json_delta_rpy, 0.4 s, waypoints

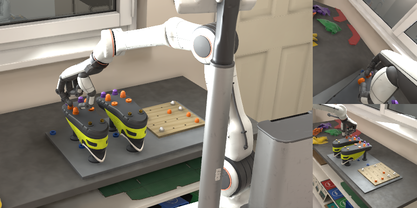R 634 261 176, 0 1 -100, 82 57 1, 13, tips 24 42 154, 25 90 157, 9 62 94, -14 60 81, -31 56 75. Base. Camera -916 758 981, 80 -42 -44, -45 -89 4

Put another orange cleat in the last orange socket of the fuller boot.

{"arm": {"position": {"x": 14.5, "y": -57.7, "z": 27.4}, "thumb": {"thumb_x": 0.0, "thumb_y": 0.6, "thumb_z": 0.0}, "index": {"index_x": -0.1, "index_y": 0.6, "index_z": 0.0}, "middle": {"middle_x": 0.0, "middle_y": -0.5, "middle_z": 9.9}, "ring": {"ring_x": 0.0, "ring_y": -3.8, "ring_z": 9.7}, "little": {"little_x": 0.9, "little_y": -1.1, "little_z": 9.0}}}
